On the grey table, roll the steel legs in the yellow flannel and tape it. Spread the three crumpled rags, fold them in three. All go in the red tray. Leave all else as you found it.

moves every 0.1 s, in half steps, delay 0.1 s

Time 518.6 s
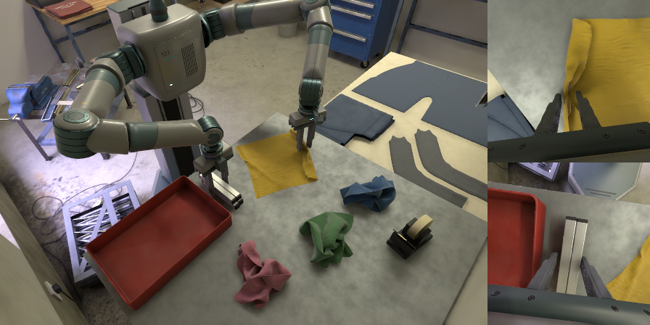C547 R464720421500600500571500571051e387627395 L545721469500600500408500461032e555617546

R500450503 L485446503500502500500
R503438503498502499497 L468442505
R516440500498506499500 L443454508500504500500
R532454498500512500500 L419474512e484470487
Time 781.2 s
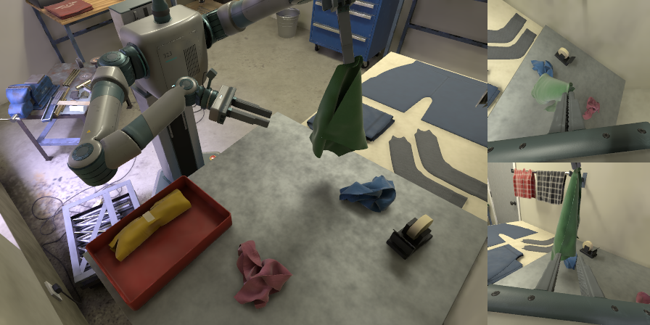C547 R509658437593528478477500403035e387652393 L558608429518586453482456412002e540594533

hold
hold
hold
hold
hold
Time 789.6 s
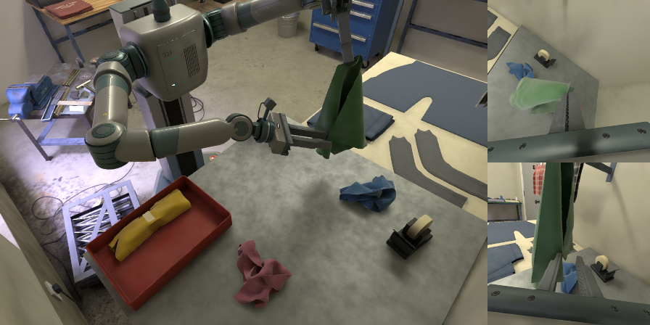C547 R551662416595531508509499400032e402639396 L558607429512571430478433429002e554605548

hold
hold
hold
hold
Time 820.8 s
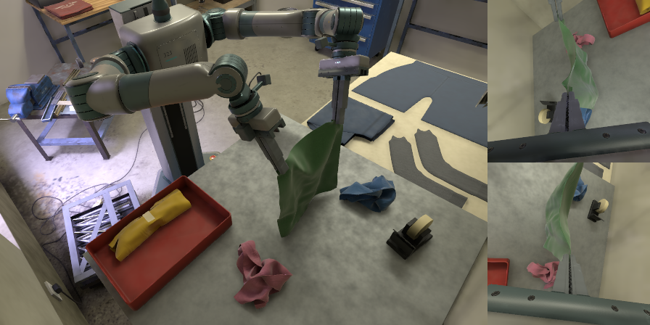C547 R514649377542589482563457436002e403606404 L555649418491578438436543564002e556628538

R473520527 L473522530498500499500
R469518529500500497500 L472520532498500499500
R468518531 L469520532
R467520532 L468520533498502499500e514512534
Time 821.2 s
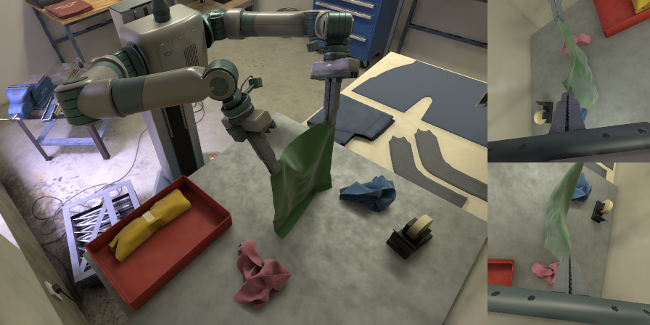C547 R509653381543588481563455437002e397607402 L551653423492578438437545564002e559632543

R467520532498500499500 L467522532e512510530
R467524532 L467522535498500499500e512512530
R465526534 L467526535
R465528534 L467528535
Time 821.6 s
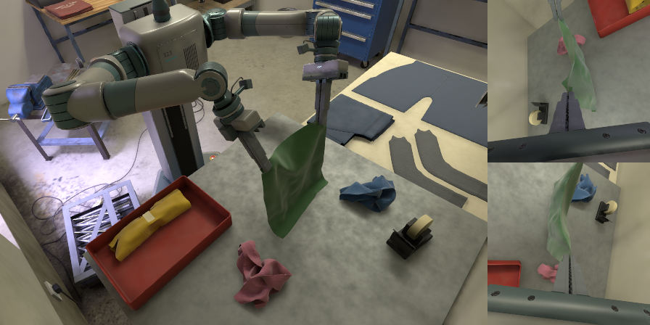C547 R504657386544588481563454437002e390608400 L546657428493577437437546563002e562633549

R465530534500500500500 L465532534
R467534535 L468534533498500499500
R465536534498500499500 L467536535
R467536535e474512494 L467536535
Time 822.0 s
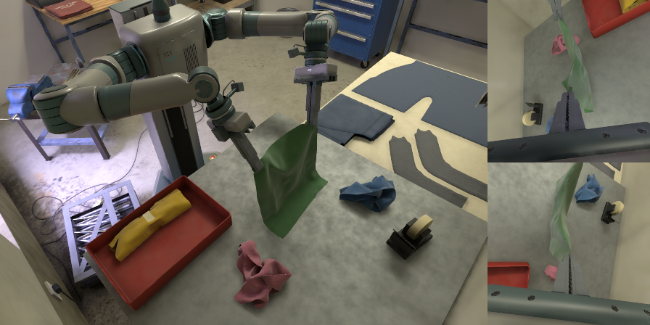C547 R499662391545587480563454437002e384610399 L541662433493577437437546563002e564636554

R467536532e474510494 L465536534
R468536533 L467538532500502500500
R467538532 L469538532
R468540533500500500500 L469538532498502499500
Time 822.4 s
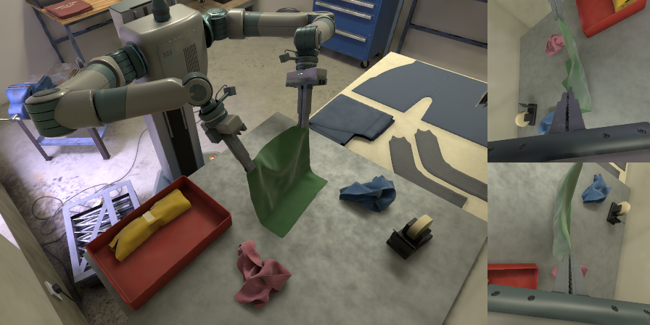C547 R493668396545587480562453437002e379612398 L535669438493577436438547563002e565640559

R469540532 L467540532
R469540532 L467540532
R469540532498500499500 L468540531
R469542532 L469540532
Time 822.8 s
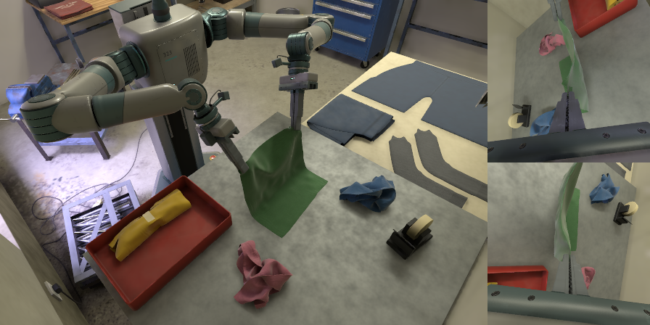C547 R488675401545587479562453437002e375615397 L530675444493576436438548563002e566644563

R469542529 L471542530500500500500
R469542529 L471542530
R471542530e485516496 L469542529
R471542530 L471540530498500499500
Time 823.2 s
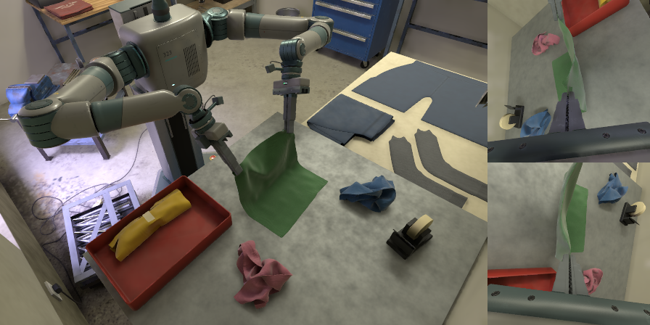C547 R483683406546586479562452438002e372618396 L526683448494576435438548562002e567648566

R471540530 L471542530
R471542530 L471542530
R471542530 L470542527e500522513
R472544529 L470544527
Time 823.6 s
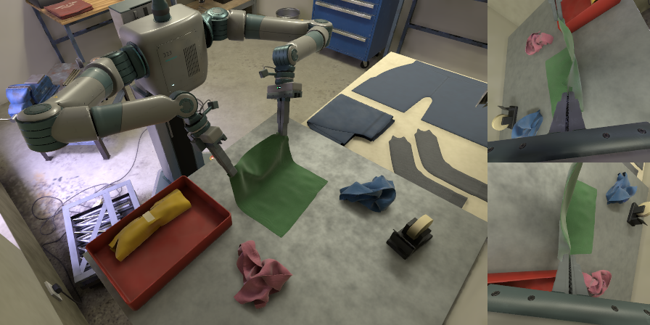C547 R479690411546586479562452438002e369621395 L521690453494576435438548562002e567653569

R472542529 L472544529
R472542529 L471544530
R471544530 L471544530
R471544530e495524496 L472544529
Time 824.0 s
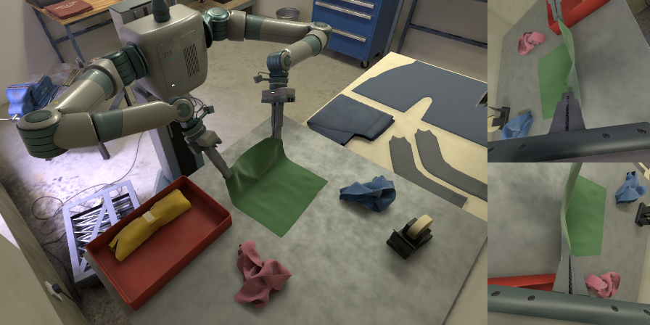C547 R474697415546586479562452438002e368625395 L516698458494576435438548562002e567657571

R471546530e494526495 L471544530
R471544530e495522496 L471544530
R471544530 L468544531502500501500
R469544529 L469544529
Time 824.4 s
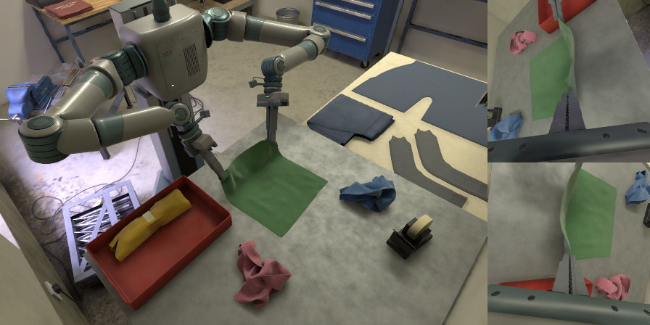C547 R470705420546586479562452438002e366630394 L512705462494576435438548562002e566662574

R472542529502500501500 L470542527
R472540529 L473540527502500501500
R473536527 L473536527
R474534526502500501500 L476534527
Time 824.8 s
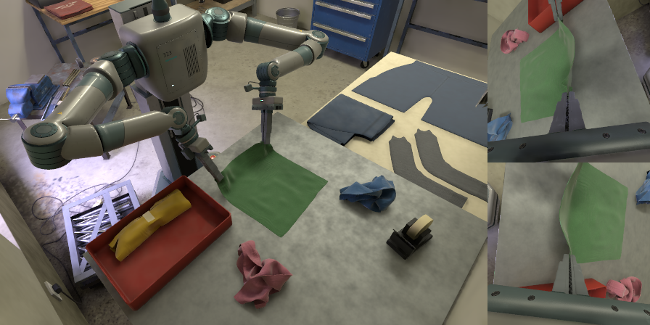C547 R465712425545587479562453438002e366634394 L507712467493576436438547562002e565668575

R477530522 L476530524
R478526521 L480526522502500501500e496514505
R482520519502500501500 L481522518
R483518517 L483518517
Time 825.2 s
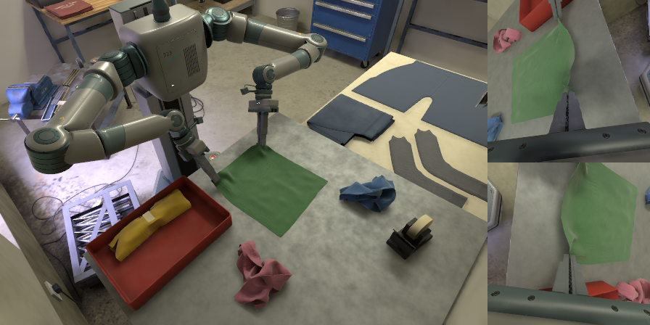C547 R461718428545587480562453437002e365639393 L503718471493577436438547563002e564673576

R485514516502500501500 L485516516502500501500
R486512514e504502501 L486512514
R490508510e504498501 L490508510
R495504506e501496498 L494504508
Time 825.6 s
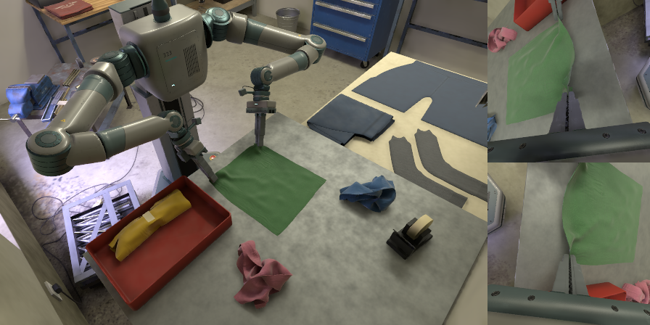C547 R459721431544587481563454437002e365640393 L501721473493577437437546563002e564675577

Re504502501
hold
L499498502
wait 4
L500498500
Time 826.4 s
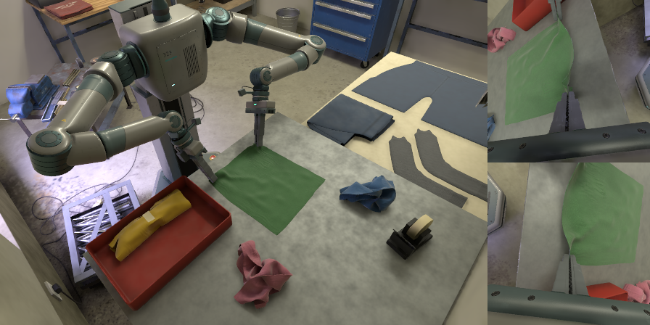C547 R459721431544588481563454437002e365640393 L501721473493577437437546563002e564675577

hold
R500498503
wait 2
R494500498 L499498504
R491504492 L498500506
R486506489 L497500510
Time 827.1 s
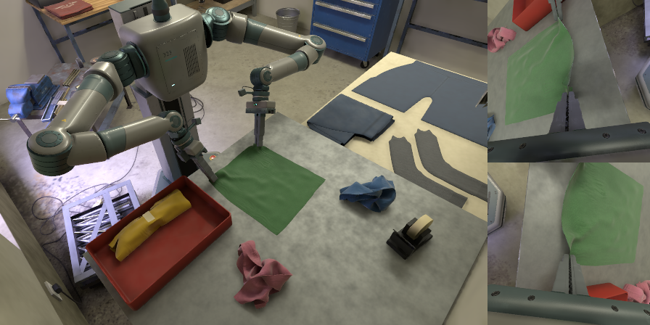C547 R459721431544588481563454437002e365640393 L501721473493577437437546563002e564675577

R486506489 L497502510
hold
R495500496500500500507 L499500504502500501510
L499498502502500501508
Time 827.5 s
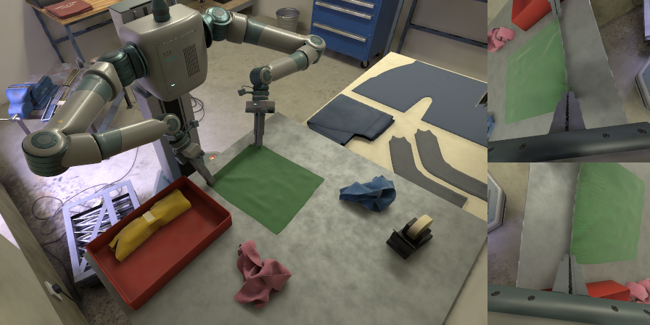C547 R457722429544588481563454437002e361641394 L501721474493577437437546563002e564675579

L499498502
R499498502500500500497
hold
R497498503500500500507
